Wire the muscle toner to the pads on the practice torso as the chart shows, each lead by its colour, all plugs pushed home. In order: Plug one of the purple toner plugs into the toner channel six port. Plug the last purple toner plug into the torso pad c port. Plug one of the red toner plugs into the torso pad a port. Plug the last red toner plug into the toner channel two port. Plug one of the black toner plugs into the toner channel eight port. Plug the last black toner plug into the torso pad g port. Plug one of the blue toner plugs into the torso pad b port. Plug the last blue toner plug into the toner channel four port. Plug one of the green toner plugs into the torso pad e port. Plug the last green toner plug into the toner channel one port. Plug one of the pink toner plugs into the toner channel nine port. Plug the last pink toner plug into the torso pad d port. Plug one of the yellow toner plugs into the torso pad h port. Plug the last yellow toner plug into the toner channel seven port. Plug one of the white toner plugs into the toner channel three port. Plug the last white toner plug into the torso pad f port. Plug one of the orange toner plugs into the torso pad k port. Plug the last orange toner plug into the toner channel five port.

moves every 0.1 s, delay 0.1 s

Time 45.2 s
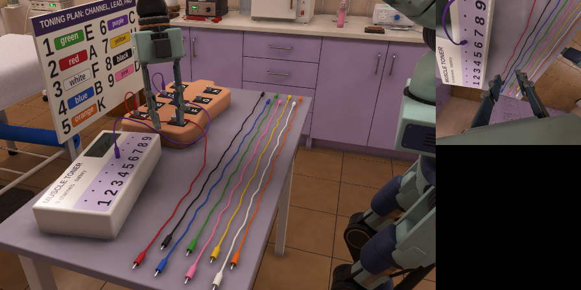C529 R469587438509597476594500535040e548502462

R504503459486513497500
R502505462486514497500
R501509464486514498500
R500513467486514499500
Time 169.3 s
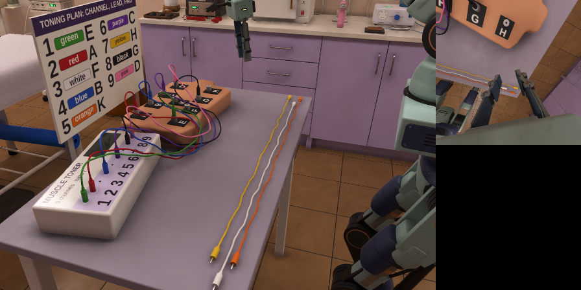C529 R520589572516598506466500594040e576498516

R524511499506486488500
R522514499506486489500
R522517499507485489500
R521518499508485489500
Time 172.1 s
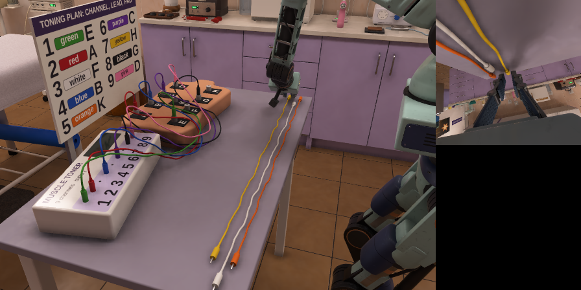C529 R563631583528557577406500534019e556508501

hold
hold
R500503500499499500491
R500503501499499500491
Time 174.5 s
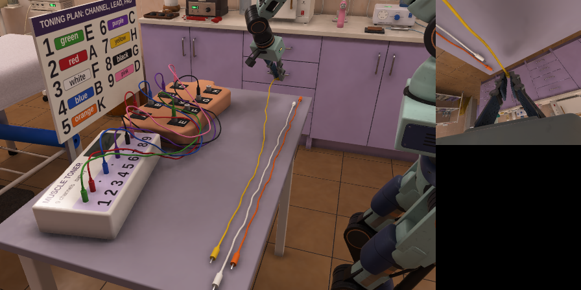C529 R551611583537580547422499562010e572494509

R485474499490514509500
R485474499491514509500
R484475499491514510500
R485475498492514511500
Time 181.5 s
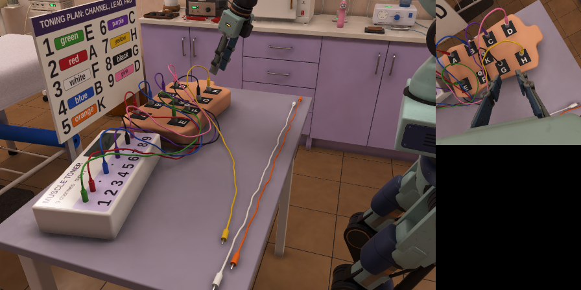C529 R497591544469593520555501584040e579477492

R500494448492513488500
R500496448491513489500
R501497448490513489500
R501498448490512489500
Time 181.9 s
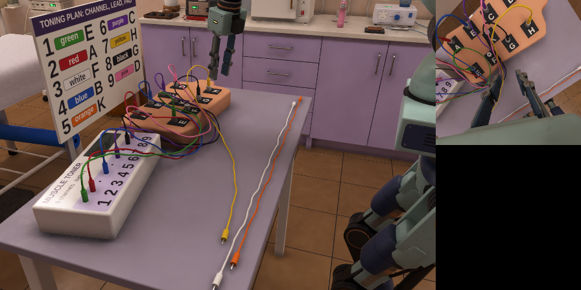C529 R497588522488599511570501572040e574476479

R500498447489512490500
R500499448489512491500
R501499449488513491500
R501499448488513492500
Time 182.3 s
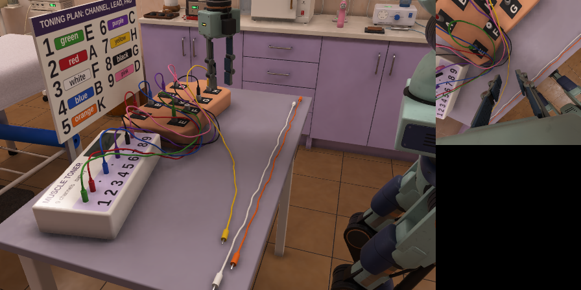C529 R498587499503600496582500558040e570479474

R501500449488512493500
R502502450487512494500
R501504451486513494500
R501506452486513494500
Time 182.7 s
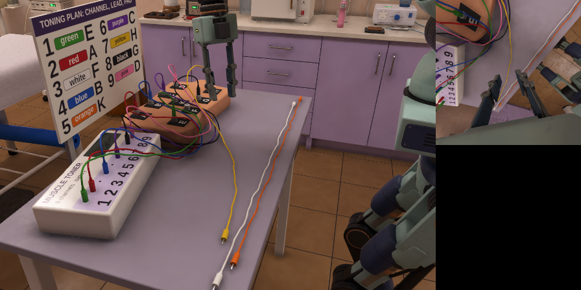C529 R499587477510597477591500541040e567481472

R502509453486512495500
R503512455486512496500
R503516457486513497500
R502520458486513498500
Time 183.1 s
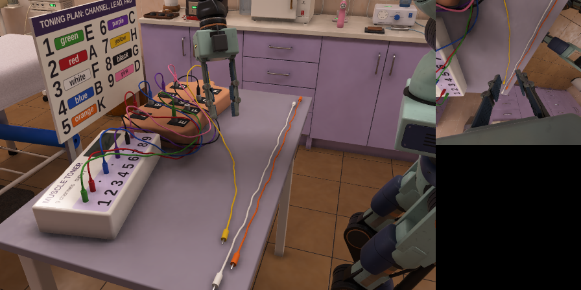C529 R499592457511589456597500523040e564483472

R502524459486513498500
R503527460486512499500
R503530462486512500500
R503532464486513501500
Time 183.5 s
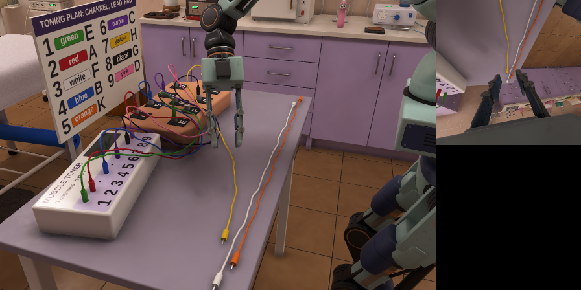C529 R501603439504578437600500505040e561487474

R504535464486513501500
R504535466487512501500
R503532472489510502500
R503529478491509502500
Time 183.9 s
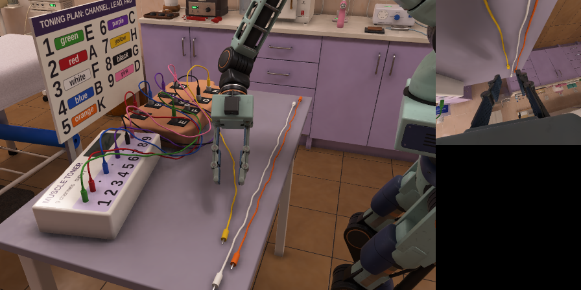C529 R502617424491564424599499487040e555497482

R502520486494506502500
R501513492497503502500
R500506496
R500503498500501500500
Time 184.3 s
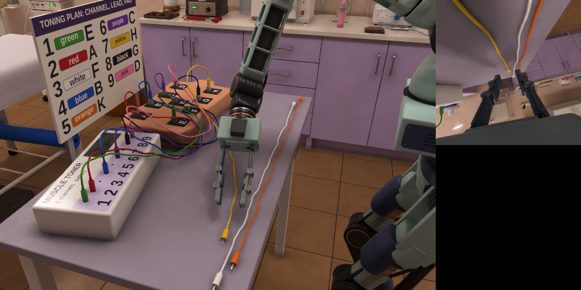C529 R503625419484557420598500480040e551507489

hold
hold
hold
R498502490500500500479
R495504479
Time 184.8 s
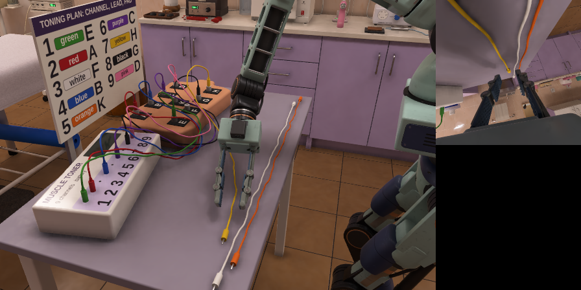C529 R503626418483558420598500479040e551508489

R494506473500501500500
R494506475
R495509481
R496511487500501501500
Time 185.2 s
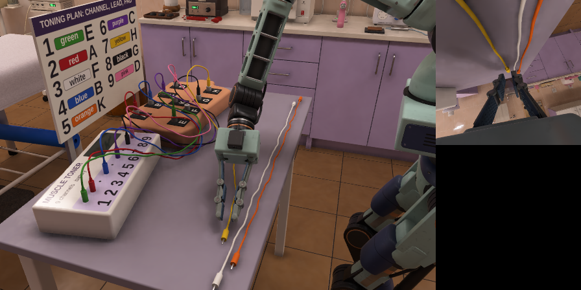C529 R500628408483557420598500479019e548511486

R497508494
R498503499500502500500
R497500501
R497501501
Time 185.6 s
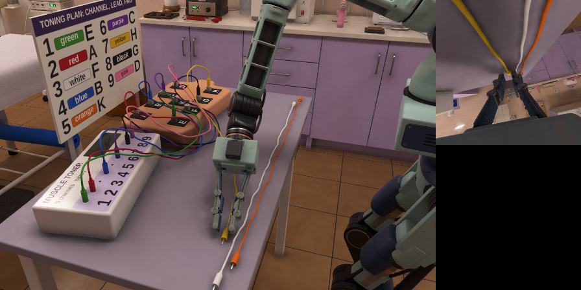C529 R499631405481557420597500477019e546514485

R498505501
R500509500
hold
R501504500500500500481
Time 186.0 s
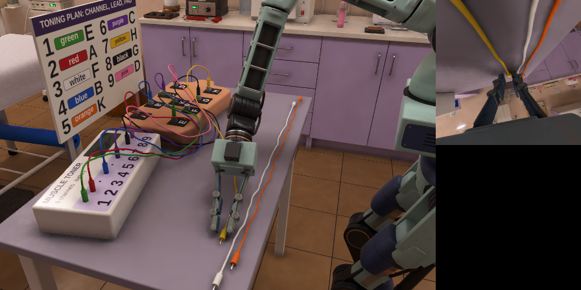C529 R498633405481557420597500477019e545516485

hold
hold
hold
hold
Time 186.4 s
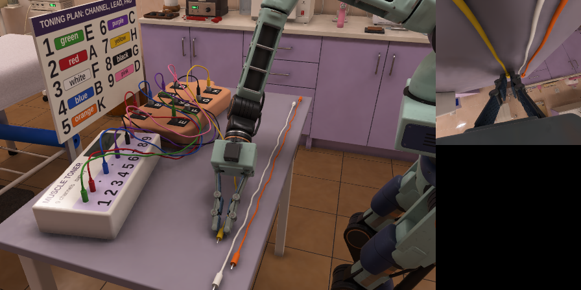C529 R498633405480557420597501477011e545517486

hold
hold
hold
R501494501503498498500
R499485502505495498500
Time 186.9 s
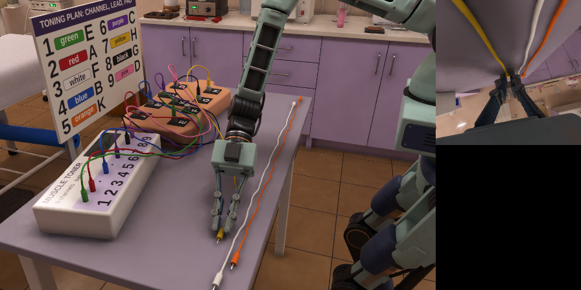C529 R498633405480556420597501477010e545517486

R494474503507492498500
R491471505509490498500
R490469506511488499500
R490468507512487499500
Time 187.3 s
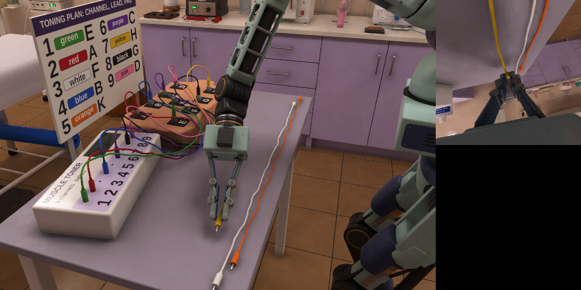C529 R496624407490565424599500487010e548505475

R489468508513486499500
R489469507513486500500
R489468507513486501500
R489468507513487502500
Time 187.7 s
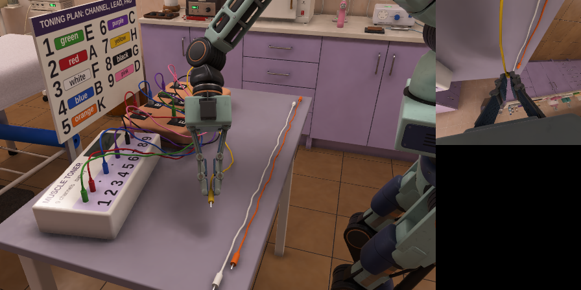C529 R491610410504578437600500507010e552496461

R489469507513486502500
R489471507513486502500
R488473509512486503500
R488475510512487504500
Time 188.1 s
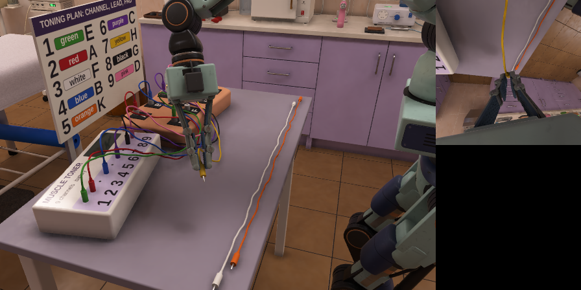C529 R487596413512588455596500527010e555493452

R487478511512486505500
R485481512512486505500
R484485513511487506500
R483487515511487506500
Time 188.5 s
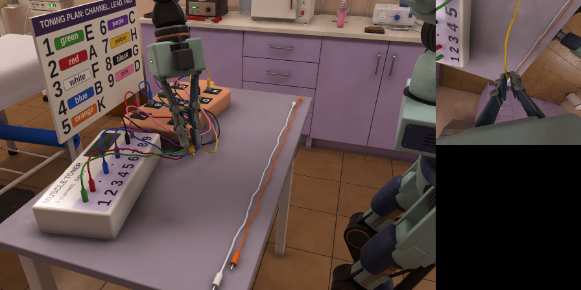C529 R481586417513596474589500546010e555494447

R483489517510486507500
R481492518510486508500
R479496520510486508500
R479498521510486509500
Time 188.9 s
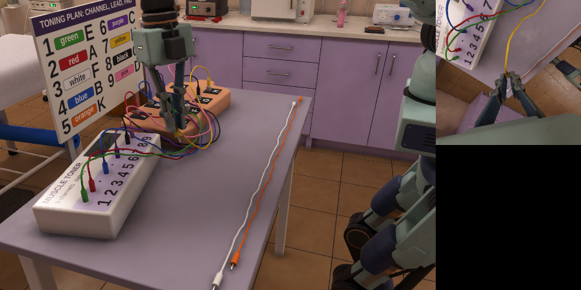C529 R473581425506599491578500563010e554496444

R478500521509487509500
R478500522509487510500
R477502523508486510500
R477501524507486511500
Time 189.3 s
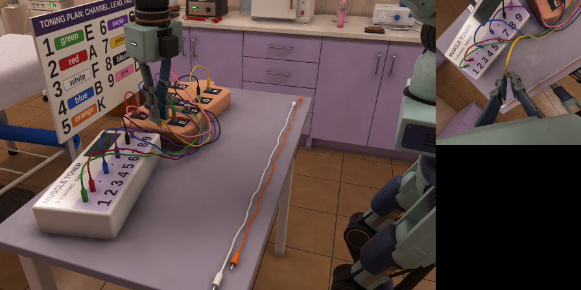C529 R464580434494600505564500577010e554496442

R477501525507487512500
R478502524506487512500
R478503523506486512500
R477504524506486512500
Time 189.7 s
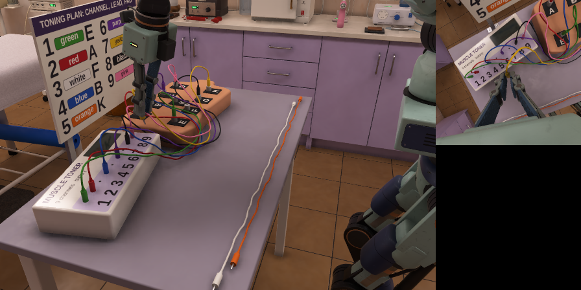C529 R454581444476596512547500588010e556493444

R478505524505487512500
R479508523504487512500
R482516520502487512500
R485524516502489510500
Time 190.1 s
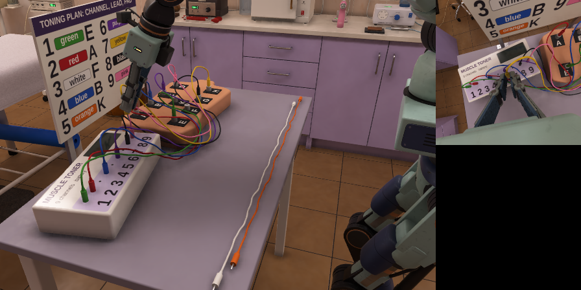C529 R444584455457589513528499596010e556491449

R490531512501492508500
R494534507500495505500
R497534504500497503500
R499530502
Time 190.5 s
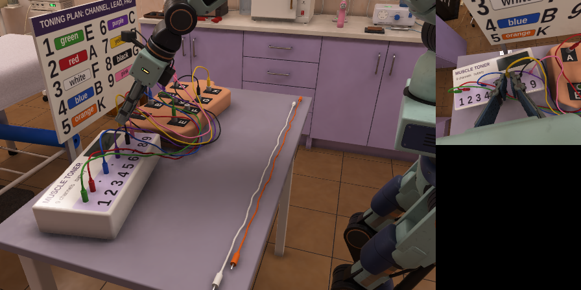C529 R439596460445583508515500599010e554494454

R500522500
R500514500
R501507500
R500503500
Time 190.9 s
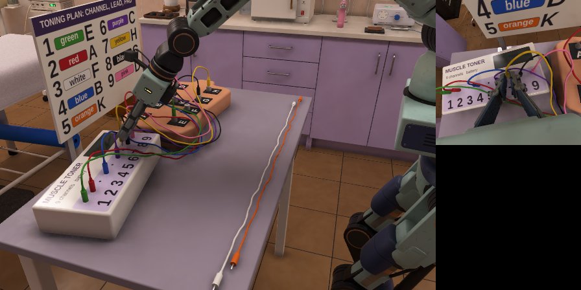C529 R439606461444583508514500599010e550499454

hold
hold
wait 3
R500502500500500501500
R500504500
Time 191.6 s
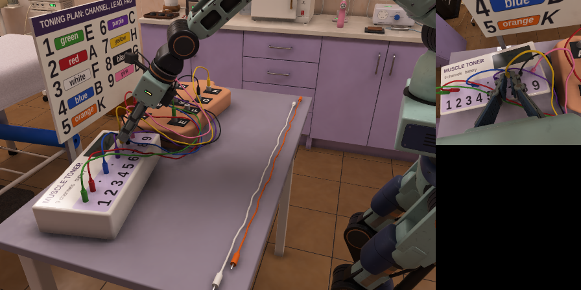C529 R439606461444583508514500599010e550499454

R500506500500500501500
R500506500
R501508500
R501510500
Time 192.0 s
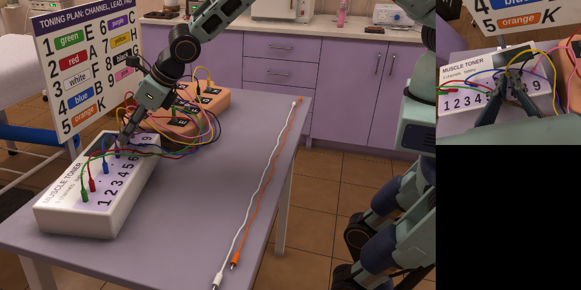C529 R439608461443582508514500599010e549500453

R501513500
R501515500
R502516500
R503518500
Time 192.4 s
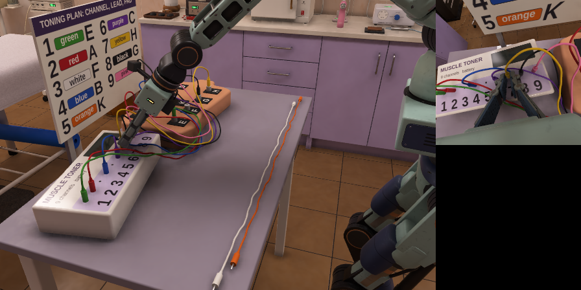C529 R439611460442581508514501599010e549501453

R503517501
R503512501
R502508501
R501504501
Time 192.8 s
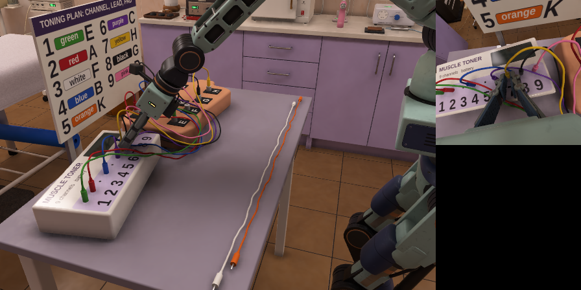C529 R439612460441580508514501599010e548502452

R500501501
R500500501
R500499501
hold
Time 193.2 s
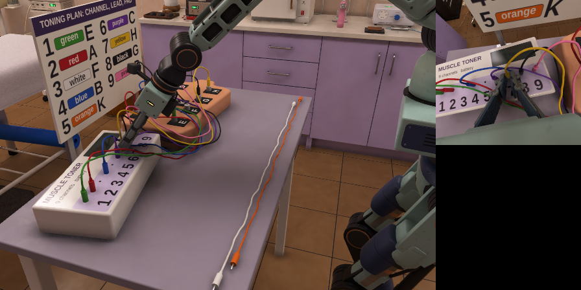C529 R439612460443582508514500599010e548502453

hold
R500499501501500500510
R500499501501500500508
hold
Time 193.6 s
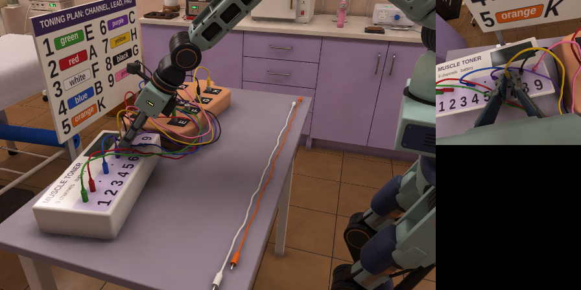C529 R439612460443582508514500599014e548502453

hold
R500501500
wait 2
R505492499
R511484497499501499521
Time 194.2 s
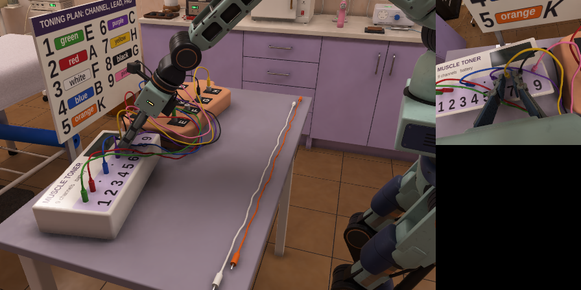C529 R439612461443582508514500599019e548502452

R514475493499504497500
R514473490499507494500
R514473486499510491500
R514476483498512489500
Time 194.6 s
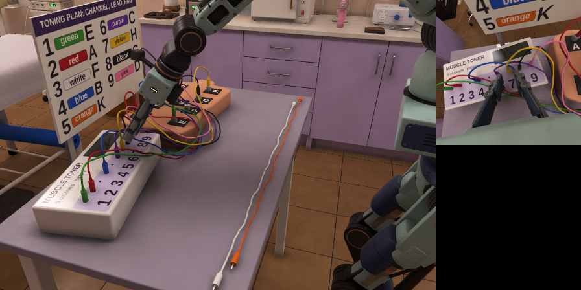C529 R444603458447584510519500598036e554495450

R514480480497513488500
R514484479496514488500
R514488477495515488500
R515491476494515488500
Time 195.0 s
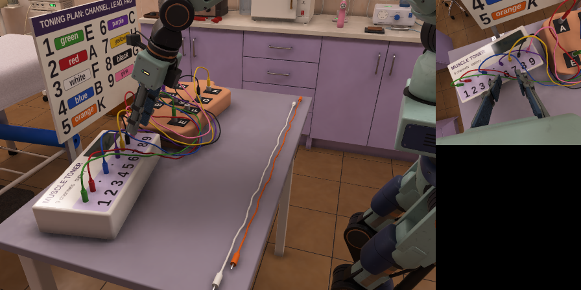C529 R451594450464592514537500593040e556493443

R516494476494514488500
R517496475493514489500
R517498474493514489500
R517498475492514490500
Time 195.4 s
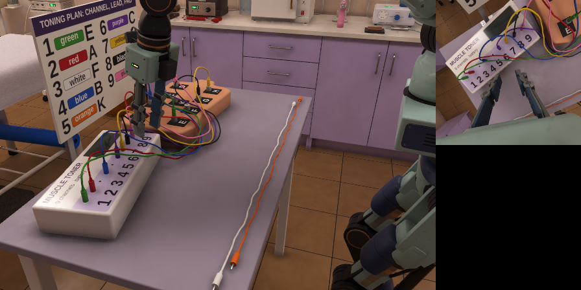C529 R458591440483598511557500582040e553498440

R518499475491514490500
R518499476491514490500
R517500477491514491500
R517501477490515492500
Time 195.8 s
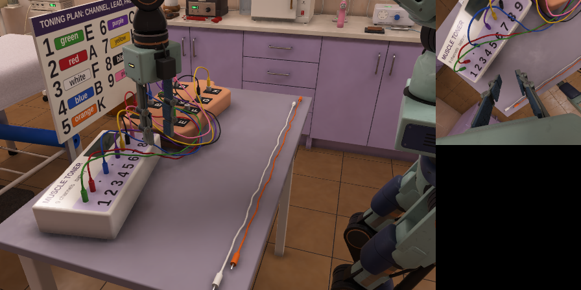C529 R465590429499600501573500569040e551502440

R517503477489515492500
R517505478489514493500
R517508479489514493500
R517508479488514494500
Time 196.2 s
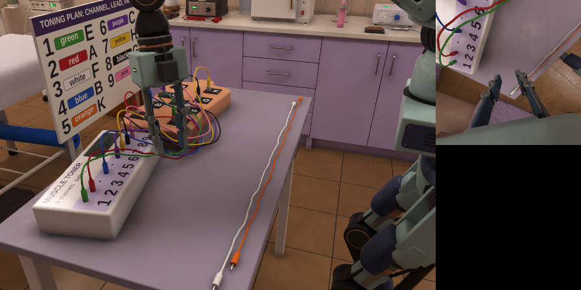C529 R473591419509598484586500551040e551501442

R516511481488514495500
R515513482488514496500
R515515482488514496500
R516517482487514496500
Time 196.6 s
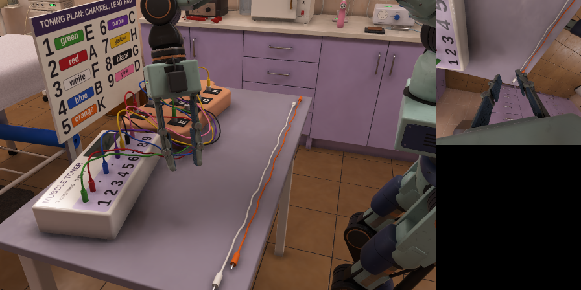C529 R480596410511593465595501532040e552498446

R516519483487514497500
R516520484487514498500
R515520484487514499500
R515521484487515500500
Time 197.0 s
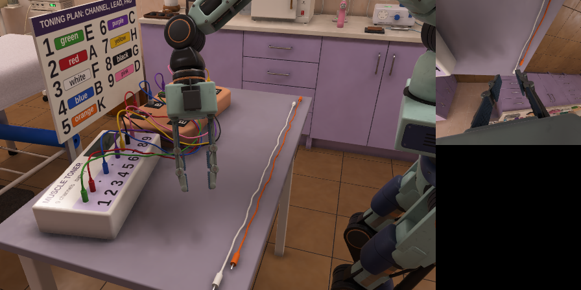C529 R487604403506584446599500511040e553495451

R516521483487515501500
R516521483487514501500e495507525
R516522484487514502500
R516522485488513502500
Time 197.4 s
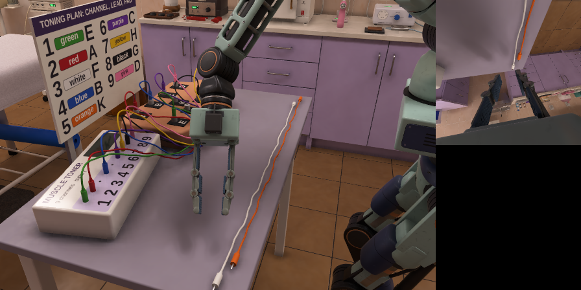C529 R493613396492572431599500489040e552496461

R514521487489512502500
R511520489491510503500
R508516492494507502500
R505509496497504501500
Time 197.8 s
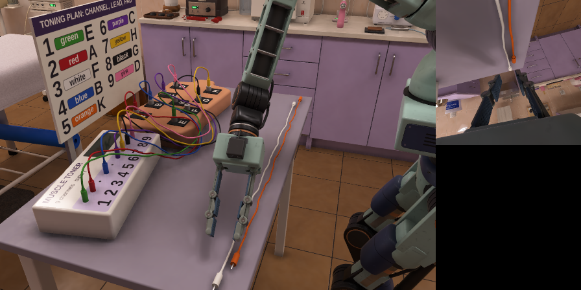C529 R499623390477561424596500472040e547507478

R502504497498501501500
R500502499
R500501500499500500500
hold
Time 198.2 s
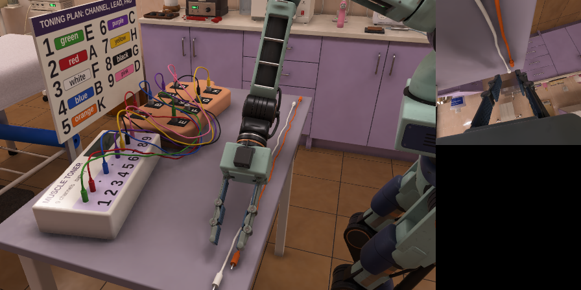C529 R501626389474558422595501469040e546512481

hold
hold
R496504488500501500479
R492507477
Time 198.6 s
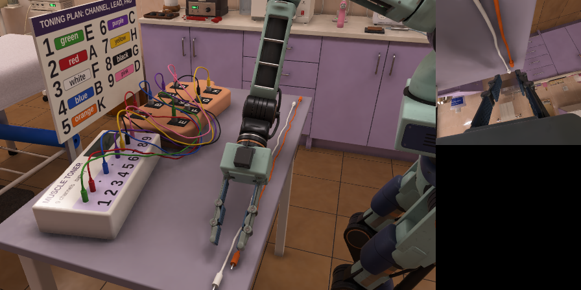C529 R501626389474557422595500468040e546512481

R491510471
R491509474500501500500
R494512482
R497514491
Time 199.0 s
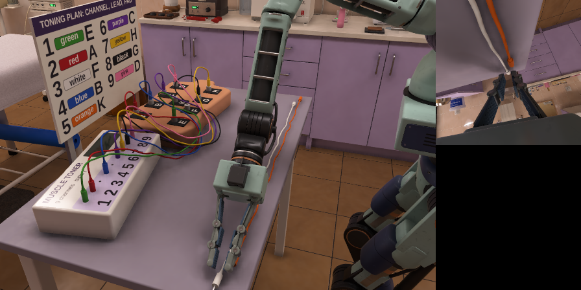C529 R497630377473557422595500467019e542518474

R499509498
R501504499
R500504500501500500481
hold
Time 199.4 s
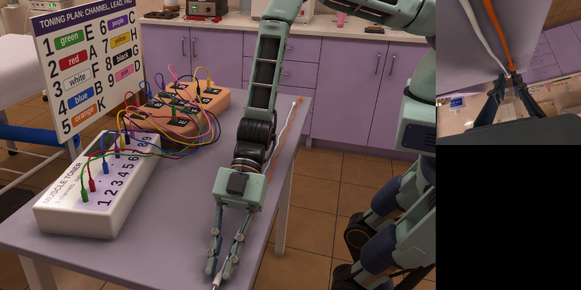C529 R497633376473557422594501467018e540521472

hold
hold
hold
hold
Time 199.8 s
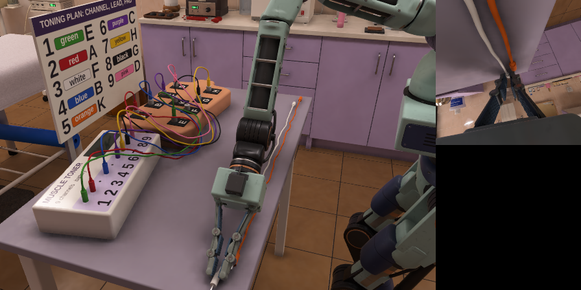C529 R496633376472557422594501467010e540521472

hold
hold
R502494501502498498500
R501484503505495497500
R497475505507492498500e511466484
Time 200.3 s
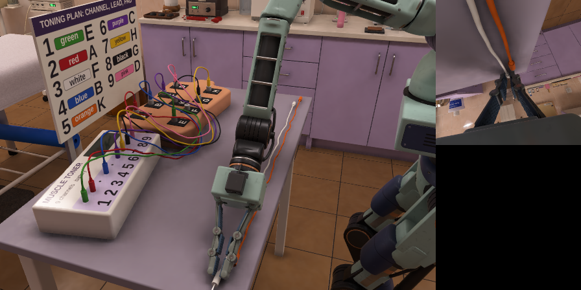C529 R496631376475559423595500469010e541520472

R495473508509489498500e515456463
R495471509511487497500
R495469510513486497500
R495470510513485498500
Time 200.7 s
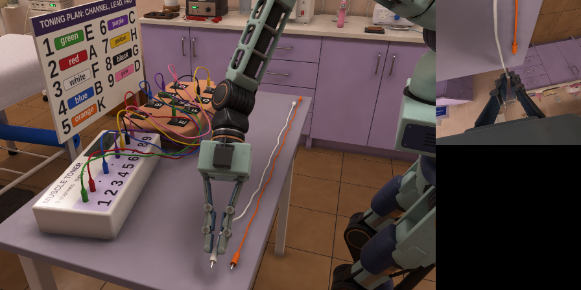C529 R494619379489569429599500485010e547504460

R495470510513485499500
R495470511514485500500
R495469511514485500500
R495470510513486501500
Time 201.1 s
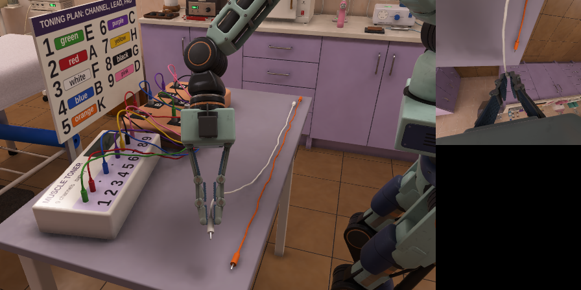C529 R492605384503582443600501506010e554494446

R494472510513486501500
R493472511513485502500
R492474511513485503500
R491477511512485504500
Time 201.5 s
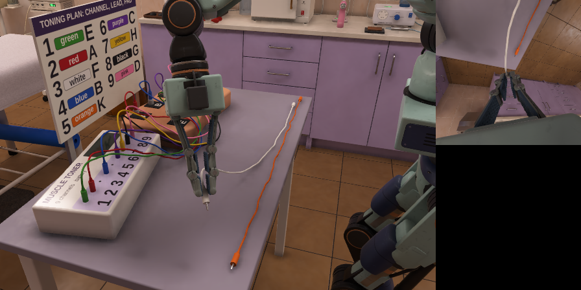C529 R489593388511592461596500527010e558493438

R490479512512485504500
R488482513512485505500
R486485514511485506500
R484489515511485506500
